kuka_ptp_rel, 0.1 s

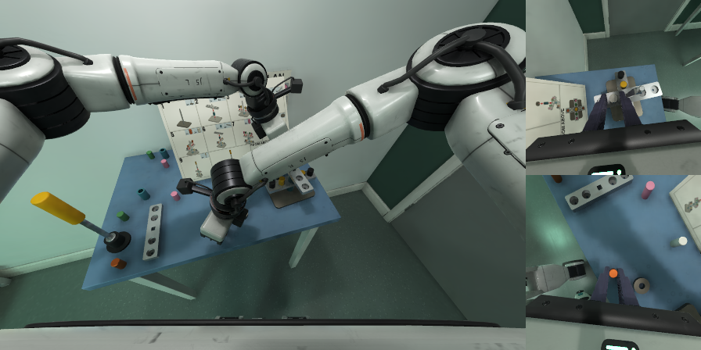R joints 102 -2 -117 103 -93 49 37, 347 113 830, 9 24 -97, 94 -35 0, 19. L joints 99 10 -104 73 -68 57 -16, 540 -79 933, 8 -42 -90, -96 -29 5, 30. Torso joints 343. Base. Head 0 50. Camera 147 0 1308, 64 0 -76, 0 -100 0

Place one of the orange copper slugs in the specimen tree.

R: PTP_REL {A1 -0.02, A2 -0.03, A3 0.01, A4 -0.07, A5 0.04, A6 0.02, A7 -0.05}
R: GRIP(12.9)
L: PTP_REL {A1 0.43, A2 1.18, A3 0.35, A4 0.85, A5 0.25, A6 0.58, A7 -0.52}
